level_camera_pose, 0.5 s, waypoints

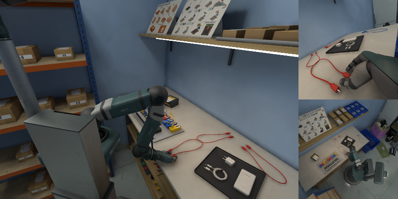R 129 730 671, 58 52 63, 71 5 -70, 16, tips 15 25 125, 15 68 125, 7 44 74. Base. Camera 742, -1 45 89, 100 3 0
R532682418558552563571505430016t500500500i500500500m500500500 B500500500

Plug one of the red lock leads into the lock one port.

R532682418558552563572505430001t500511500i501490500m500500499
